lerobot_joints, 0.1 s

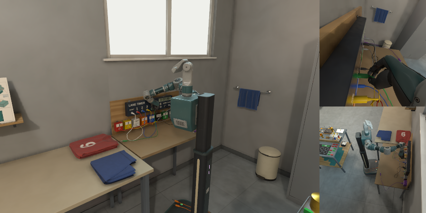R joints 110 35 -125 83 -101 101 -8, 605 -313 1012, 34 -22 -91, -54 -84 0, 2, tips 14 37 124, 24 54 126, 6 55 125, -10 40 64, -21 40 57. Torso joints 706. Base. Camera -600 1146 1556, 59 -76 -26, -79 -61 0
{"j1.pos": 109.6, "j2.pos": 35.2, "j3.pos": -125.4, "j4.pos": 82.9, "j5.pos": -100.6, "j6.pos": 100.6, "j7.pos": -7.6, "grip.pos": 2, "thumb_x.pos": 14.1, "thumb_y.pos": 37.3, "thumb_z.pos": 124.1, "index_x.pos": 24.0, "index_y.pos": 54.3, "index_z.pos": 125.9, "middle_x.pos": 6.1, "middle_y.pos": 54.7, "middle_z.pos": 124.9, "ring_x.pos": -9.7, "ring_y.pos": 40.5, "ring_z.pos": 63.7, "little_x.pos": -21.3, "little_y.pos": 39.6, "little_z.pos": 57.3, "t1.pos": 705.8, "forward.pos": 0.0, "left.pos": 0.0, "turn_left.pos": 0.0}

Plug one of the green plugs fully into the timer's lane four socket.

{"j1.pos": 109.8, "j2.pos": 35.4, "j3.pos": -125.3, "j4.pos": 83.4, "j5.pos": -100.7, "j6.pos": 100.7, "j7.pos": -7.3, "grip.pos": 29, "thumb_x.pos": 15.2, "thumb_y.pos": 24.8, "thumb_z.pos": 124.1, "index_x.pos": 25.0, "index_y.pos": 70.2, "index_z.pos": 125.5, "middle_x.pos": 6.1, "middle_y.pos": 69.7, "middle_z.pos": 125.1, "ring_x.pos": -9.8, "ring_y.pos": 40.7, "ring_z.pos": 65.6, "little_x.pos": -20.9, "little_y.pos": 39.2, "little_z.pos": 59.3, "t1.pos": 705.8, "forward.pos": 0.4, "left.pos": 0.0, "turn_left.pos": 0.0}
